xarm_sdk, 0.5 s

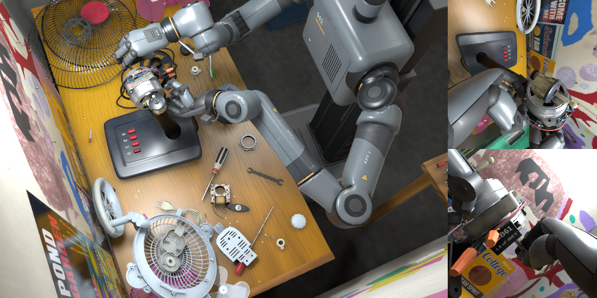R 675 -89 390, 64 -10 -77, 76 21 61, 0, tips 15 43 121, 24 50 124, 6 49 121, -14 43 56. L 600 5 385, 58 -80 17, -30 -2 95, 3, tips 17 -32 107, 25 -60 109, 6 -44 74, -13 -40 67. Base. Camera 675 587 1384, -16 -35 -93, -94 33 4
right.set_servo_cartesian([674.6, -89.5, 390.1, 141.6, 12.2, 96.2])
right.set_gripper_position(0)
right.move_thumb(15.3, 43.3, 121.4)
right.move_index(23.7, 49.6, 123.8)
right.move_middle(5.6, 49.0, 121.0)
right.move_ring(-13.6, 43.2, 56.2)
left.set_servo_cartesian([600.3, 4.9, 384.5, 80.1, -14.5, 38.4])
left.set_gripper_position(30)
left.move_thumb(16.8, -32.0, 107.1)
left.move_index(25.2, -60.3, 109.0)
left.move_middle(5.6, -43.6, 74.4)
left.move_ring(-13.1, -40.1, 66.8)
base.move(0.0, 0.0, 0.0)

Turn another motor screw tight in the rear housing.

right.set_servo_cartesian([673.9, -87.5, 392.8, 141.6, 12.3, 96.3])
right.set_gripper_position(1)
right.move_thumb(21.6, 71.5, 106.5)
right.move_index(22.7, 31.9, 114.8)
right.move_middle(5.6, 40.6, 115.7)
right.move_ring(-13.4, 42.6, 56.5)
left.set_servo_cartesian([593.5, 9.0, 384.6, 79.9, -14.4, 38.3])
left.set_gripper_position(37)
left.move_thumb(16.9, -31.9, 107.1)
left.move_index(24.7, -61.3, 109.1)
left.move_middle(5.6, -43.6, 74.5)
left.move_ring(-13.3, -40.1, 66.9)
base.move(-0.1, 0.0, 0.0)
